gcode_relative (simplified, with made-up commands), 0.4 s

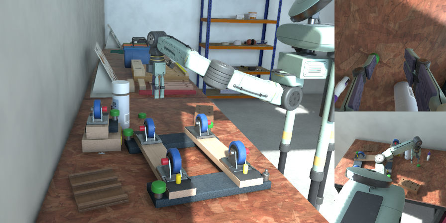R 759 -181 134, 0 1 -100, -27 96 1, 52. Base. Camera 909 1244 513, -13 -94 -31, -99 13 3

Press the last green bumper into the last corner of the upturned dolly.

G91 G1 X50.5 Y-33.6 Z-54.3 A-0.2 B-0.2 C7.7 S52.1
